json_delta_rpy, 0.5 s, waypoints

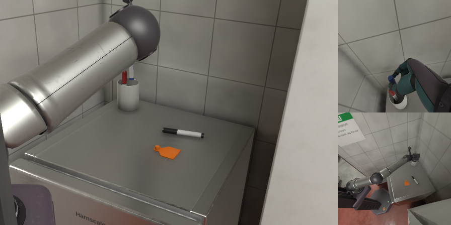R 770 -418 235, 69 33 -65, 43 -90 0, 7, tips 15 31 124, 16 61 125, 6 45 62, -10 42 56, -22 42 51. Camera -390 -108 543, 84 -34 -42, -34 -94 6

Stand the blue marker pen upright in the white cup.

{"arm": {"position": {"x": -0.4, "y": -0.8, "z": -56.6}, "grip": 0.00, "thumb": {"thumb_x": 0.7, "thumb_y": 9.8, "thumb_z": -2.6}, "index": {"index_x": 1.3, "index_y": -9.1, "index_z": -2.9}, "middle": {"middle_x": 0.0, "middle_y": 0.0, "middle_z": -0.1}, "ring": {"ring_x": -0.1, "ring_y": 0.2, "ring_z": -0.1}, "little": {"little_x": 0.4, "little_y": 0.0, "little_z": -0.1}}}
